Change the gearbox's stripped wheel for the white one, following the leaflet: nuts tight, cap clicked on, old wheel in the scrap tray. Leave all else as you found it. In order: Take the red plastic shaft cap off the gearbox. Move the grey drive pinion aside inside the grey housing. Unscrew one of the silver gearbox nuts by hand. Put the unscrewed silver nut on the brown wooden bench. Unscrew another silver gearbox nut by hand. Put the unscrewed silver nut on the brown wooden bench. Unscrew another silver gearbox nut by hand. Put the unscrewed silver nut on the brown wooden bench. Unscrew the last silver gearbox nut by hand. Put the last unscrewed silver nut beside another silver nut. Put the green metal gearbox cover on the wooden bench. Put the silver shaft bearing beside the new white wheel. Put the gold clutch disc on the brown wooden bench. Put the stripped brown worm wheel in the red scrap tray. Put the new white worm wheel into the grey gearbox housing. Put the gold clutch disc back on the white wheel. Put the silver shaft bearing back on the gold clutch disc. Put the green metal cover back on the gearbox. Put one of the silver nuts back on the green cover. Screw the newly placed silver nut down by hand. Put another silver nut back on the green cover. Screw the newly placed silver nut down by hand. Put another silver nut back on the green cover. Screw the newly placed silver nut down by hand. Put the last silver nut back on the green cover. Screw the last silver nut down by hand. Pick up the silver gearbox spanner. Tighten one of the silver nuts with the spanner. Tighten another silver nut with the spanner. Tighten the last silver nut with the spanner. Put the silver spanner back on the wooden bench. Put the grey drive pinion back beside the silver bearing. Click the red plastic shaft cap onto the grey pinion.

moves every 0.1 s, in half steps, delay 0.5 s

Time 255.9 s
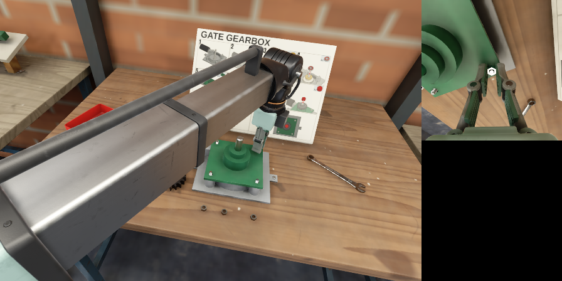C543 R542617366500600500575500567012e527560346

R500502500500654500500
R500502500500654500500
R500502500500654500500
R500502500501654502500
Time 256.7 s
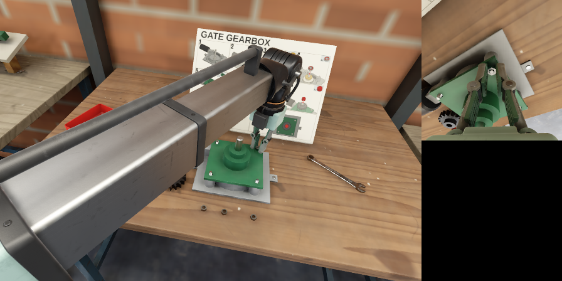C543 R542617366500600500565500424012e526560347

R500502500500652500500
R500502500500654500500
R500502500500654500500
R500502500500628500500
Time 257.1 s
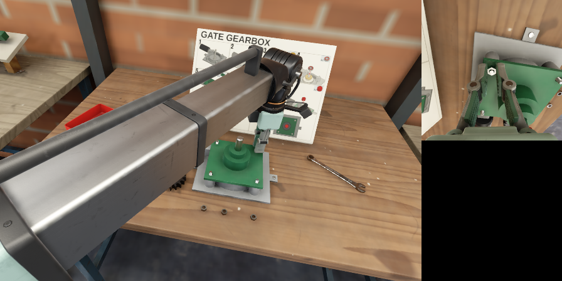C543 R542617366500600500476500403012e527560346

R500502500500584500500
hold
hold
hold
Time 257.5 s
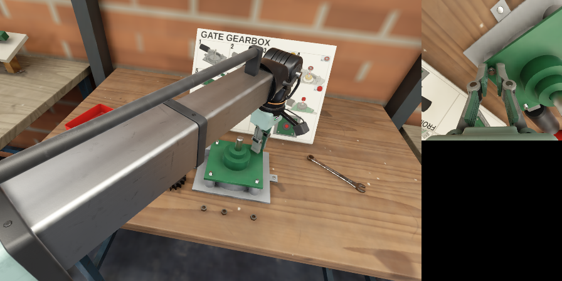C543 R542617366500600500417500445012e527560346

hold
R500502500500500500510
hold
hold
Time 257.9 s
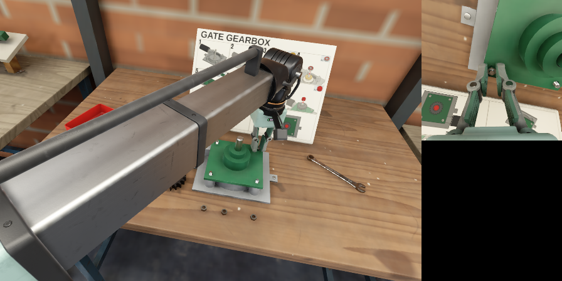C543 R542617366500600500401500487013e527560346

R500500500
R500496500
R500482500
R500462500500498500500
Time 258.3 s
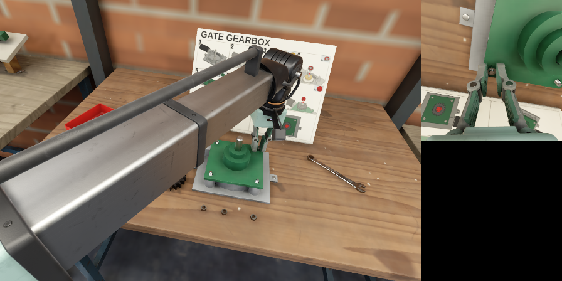C543 R542617366500600500401500489016e527560346

R497434495500484500500
R490408490500464500500
R473388468500434500500
R455382446500410500500
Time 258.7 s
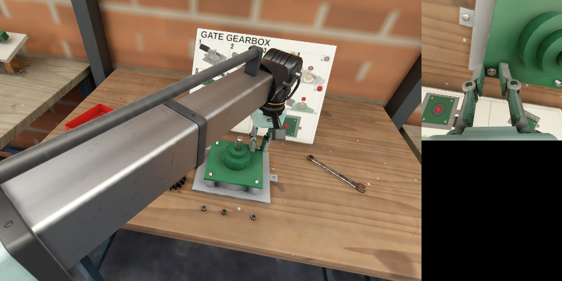C543 R542617366500600500401500489023e527559346

R429402415500386500500
R411434393500370500500
R400480380500358500500
R396520378500350500500
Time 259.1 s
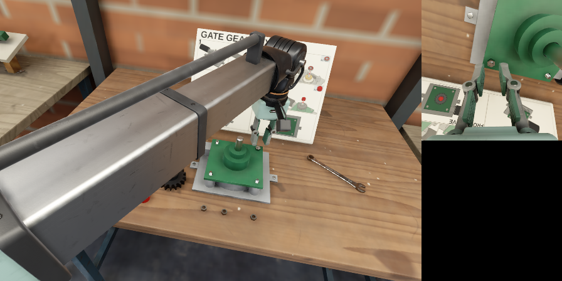C543 R541604364500600500404500473023e525548345

R399558383498348501500
R408586391498352501500
R419608405498362501500
R431622419500376500500
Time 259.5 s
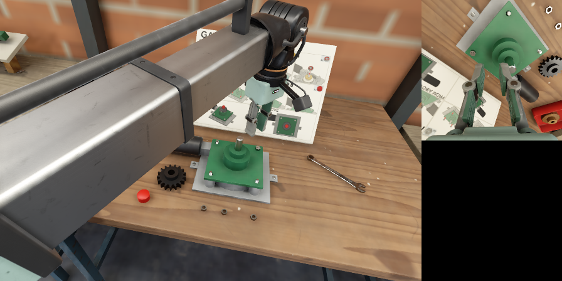C543 R528592349500600500442501419023e513538330

R450616442500398500500
R469600463500422500500
R486564483500452500500
R495534493
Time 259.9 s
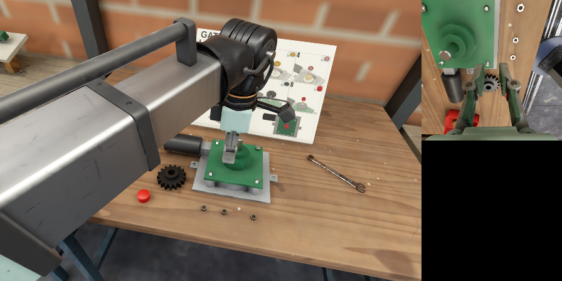C543 R515601333500600500510500401023e498548312

hold
hold
hold
hold
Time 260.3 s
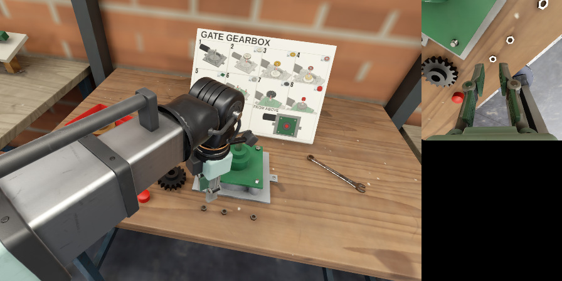C543 R507619324500600500561500421023e491562304

R500514500
R500530500
R500538500
R500538500
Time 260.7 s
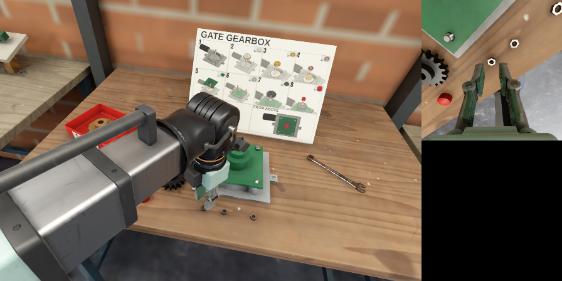C543 R506621324500600500566500425023e491563304

R500528500
R500520500
R500512500
R500506500500498500477
hold
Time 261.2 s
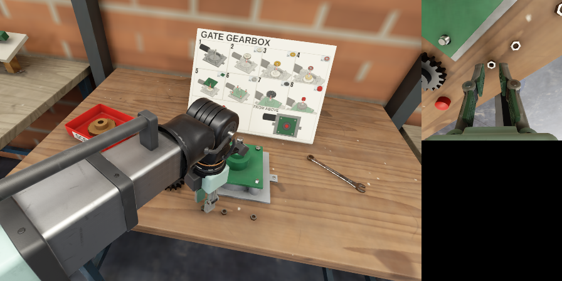C543 R506626324500600500566500425023e491567304

hold
hold
hold
hold
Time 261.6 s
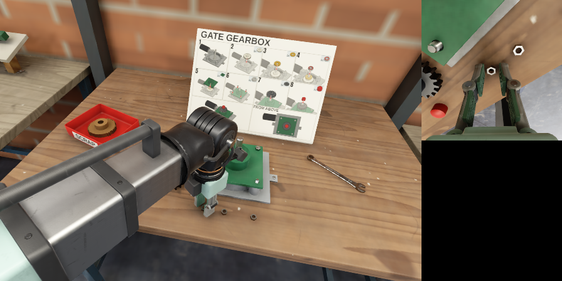C543 R506629324500600500566500425023e491569304

R498498501
R498488501
R500478500500494500500
R500468500500458500500
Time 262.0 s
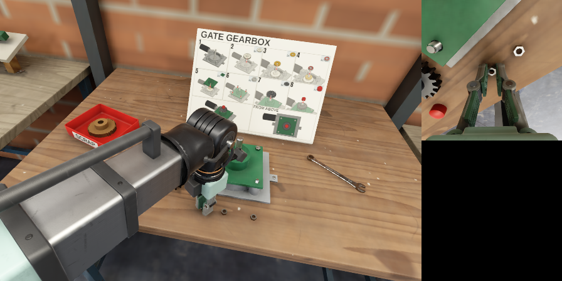C543 R506629324500600500566500425012e491569304

R501462502500416500500
R500454507500380500500
R503446515500360500500
R504442527500352500500
R506444537500346500500
R508452550500344500500
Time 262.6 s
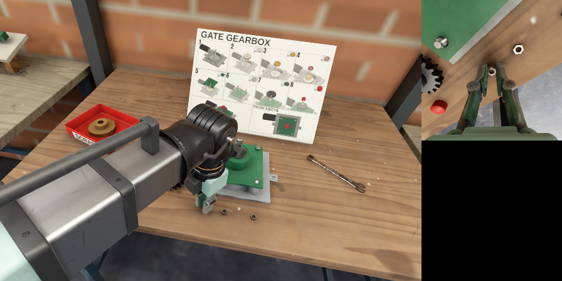C543 R506626324500600500574500433012e491566304

R511462561500342500500
R511478565500344500500
R512492562500346500500
R507504549500352500500
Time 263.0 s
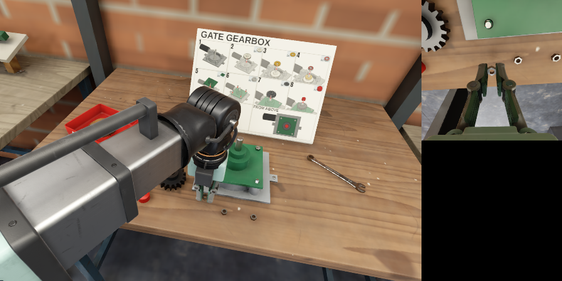C543 R507617326500600500600500502012e492558307

R505512535502362499500
R503512518502402499500
R501508509502444499500
hold
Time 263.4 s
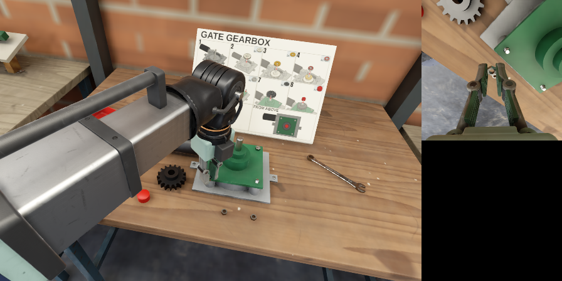C543 R509611337500600500555501584012e494554317

hold
hold
hold
R500508500
